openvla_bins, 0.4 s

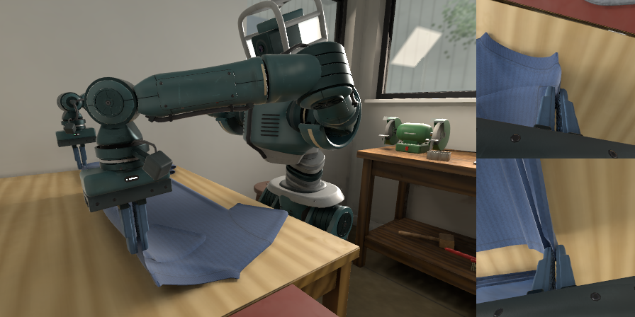R -527 22 926, 6 97 23, -81 18 -56, 4. L -152 127 414, 5 97 23, -81 18 -56, 5. Base. Camera 1101, 1 -98 -19

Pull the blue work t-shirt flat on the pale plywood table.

115 148 124 128 128 129 15 116 149 122 127 127 130 15 128 128 128
